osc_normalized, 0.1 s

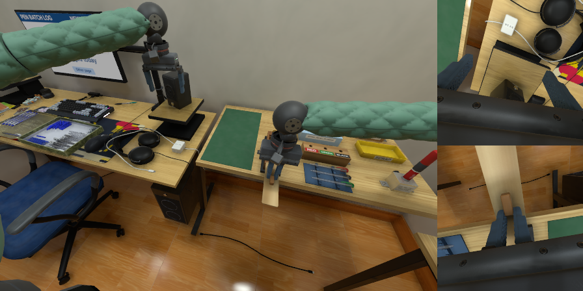R 509 -122 58, -10 2 -99, 13 99 1, 12. L 733 286 236, 0 0 -100, 0 100 0, 110. Camera 145 12 498, 74 9 -67, 13 -99 0

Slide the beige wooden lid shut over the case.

[0.011, 0.000, -0.003, 0.000, 0.000, 0.000, 0.84, 0.000, 0.000, 0.000, 0.000, 0.000, 0.000, -1.00]
